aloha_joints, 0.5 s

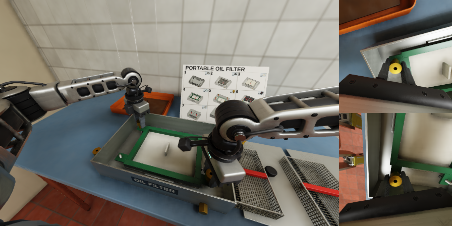R joints 110 20 -108 121 -79 71 159, 313 -31 64, 0 0 -100, 90 44 0, 29. L joints 85 58 -83 100 -92 93 -161, 453 283 64, 1 0 -100, -40 -91 0, 28. Torso joints 414. Base. Head 19 36. Camera 123 29 404, 77 26 -58, 32 -95 0
[1.488, 1.005, -1.446, 1.751, -1.606, 1.627, -2.815, 0.26, 1.928, 0.346, -1.891, 2.105, -1.371, 1.244, 2.782, 0.27, 0.414, 0.000, 0.000, 0.000, 0.331, 0.620]

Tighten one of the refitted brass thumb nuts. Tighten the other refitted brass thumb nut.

[1.500, 1.005, -1.457, 1.754, -1.597, 1.627, -1.709, 0.36, 1.852, 0.371, -1.815, 2.105, -1.414, 1.320, 1.664, 0.36, 0.413, 0.000, 0.000, 0.000, 0.330, 0.620]
